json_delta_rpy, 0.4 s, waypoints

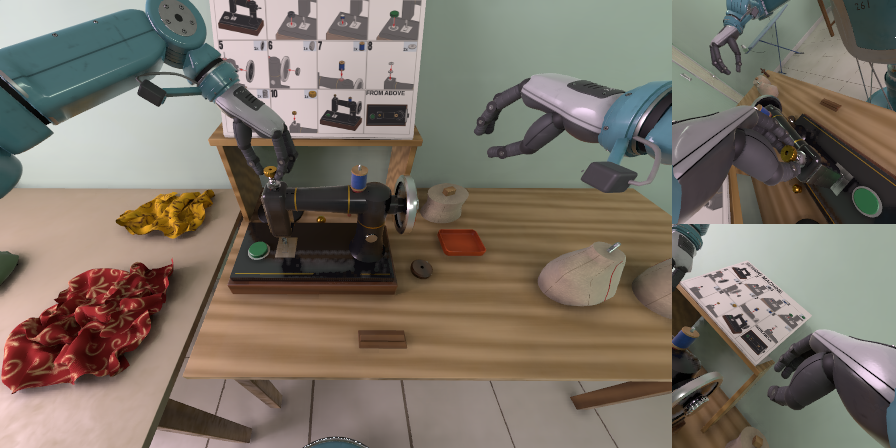R 532 -235 368, 55 18 -81, 77 25 58, 22, tips 15 28 124, 23 65 126, 7 65 125. L 568 124 288, 0 2 -100, 17 98 2, 23, tips 15 -28 124, 25 -66 125, 6 -66 126. Base. Head 0 46. Camera 184 1 540, 70 0 -72, 0 -100 0

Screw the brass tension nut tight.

{"right": {"position": {"x": 0.0, "y": -1.0, "z": 0.0}, "rotation": {"roll": 0.0, "pitch": 0.0, "yaw": -0.1}, "index": {"index_x": 0.0, "index_y": 0.1, "index_z": 0.0}, "middle": {"middle_x": 0.0, "middle_y": 0.1, "middle_z": 0.0}}, "left": {"position": {"x": -1.2, "y": -1.2, "z": 1.0}, "rotation": {"roll": -0.5, "pitch": -0.5, "yaw": 49.1}, "grip": 0.30, "thumb": {"thumb_x": 0.0, "thumb_y": 2.5, "thumb_z": -1.0}, "index": {"index_x": -0.1, "index_y": -1.4, "index_z": -0.1}, "middle": {"middle_x": -0.1, "middle_y": -3.1, "middle_z": -1.0}}, "base": {"forward": 0.2, "left": -0.6, "turn_left": 0.0}}
